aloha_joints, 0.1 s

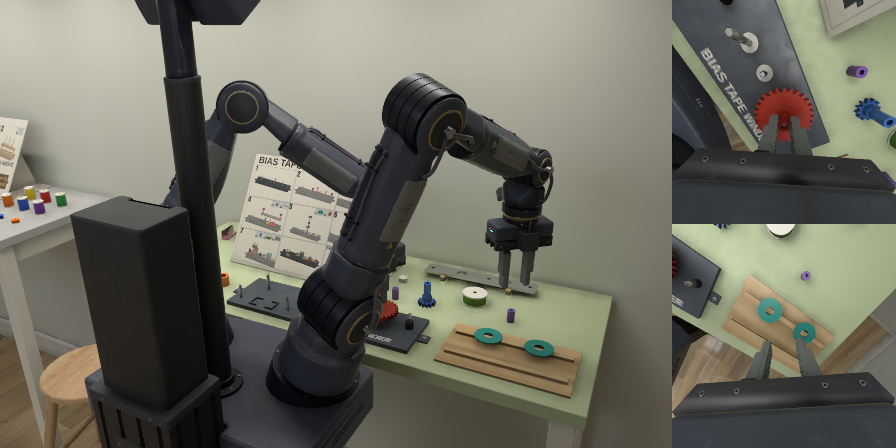R joints 18 5 -8 102 -19 65 -59, 356 -418 153, 0 0 -100, 64 -76 0, 33. L joints -58 50 -5 94 -10 53 122, 317 -151 65, 0 0 -100, 87 -50 0, 16. Torso joints 493. Base. Camera -662 -608 663, 81 46 -37, 48 -87 -2
[-1.020, 0.865, -0.089, 1.641, -0.170, 0.929, 2.121, 0.14, 0.316, 0.083, -0.136, 1.784, -0.333, 1.139, -1.032, 0.30, 0.493, 0.000, 0.000, 0.000]

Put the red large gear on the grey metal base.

[-1.016, 0.890, -0.093, 1.657, -0.171, 0.885, 2.123, 0.07, 0.316, 0.083, -0.136, 1.784, -0.332, 1.139, -1.032, 0.30, 0.493, 0.000, 0.000, 0.000]
